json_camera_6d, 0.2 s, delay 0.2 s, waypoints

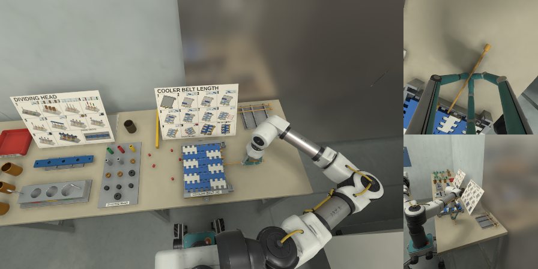R 240 146 1021, -1 49 87, 9 87 -49, 3, tips 0 -11 200, 5 4 199, -5 4 199. Base. Head -6 60. Camera 993, -1 -49 -87
{"arm": {"position": [0.240, 0.146, 1.021], "rotation": [0.996, -0.069, 0.053, 0.086, 0.867, -0.490], "gripper": 0.003, "thumb": [0.000, -0.011, 0.200], "index": [0.005, 0.004, 0.199], "middle": [-0.005, 0.004, 0.199]}, "base": [0.000, 0.000, 0.000], "head": [-0.100, 1.050]}

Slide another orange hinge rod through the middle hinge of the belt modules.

{"arm": {"position": [0.226, 0.148, 1.021], "rotation": [0.996, -0.069, 0.053, 0.086, 0.867, -0.490], "gripper": 0.000, "thumb": [0.000, -0.005, 0.198], "index": [0.001, 0.000, 0.197], "middle": [0.001, -0.002, 0.197]}, "base": [0.000, 0.001, 0.000], "head": [-0.097, 1.050]}
